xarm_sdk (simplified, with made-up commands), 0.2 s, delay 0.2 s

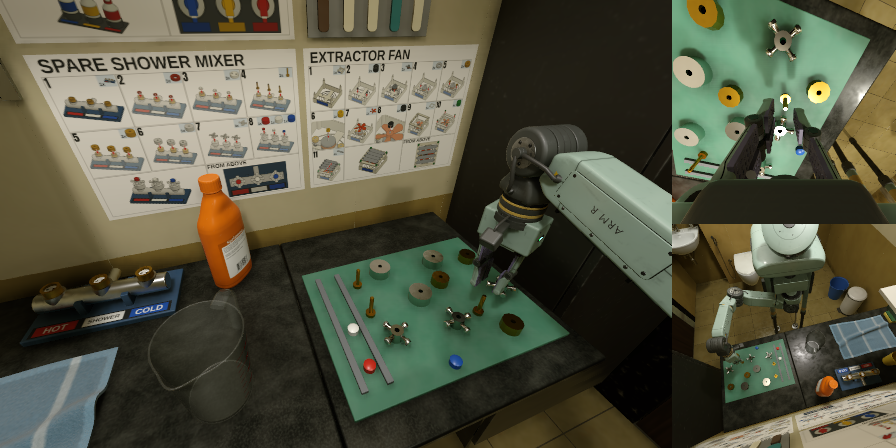R 552 -390 99, 0 0 -100, -92 -40 0, 24. Base. Head -13 34. Camera 242 -21 488, 80 -19 -56, -23 -97 0
arm.set_servo_cartesian([552.1, -389.9, 98.7, -179.9, 0.2, -66.3])
arm.set_gripper_position(173)
base.move(0.0, 0.0, 0.0)
head.move(-13.5, 34.4)

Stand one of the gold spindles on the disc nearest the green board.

arm.set_servo_cartesian([551.2, -393.8, 90.7, -179.9, 0.2, -65.8])
base.move(0.1, 0.0, 0.0)
head.move(-13.4, 34.4)
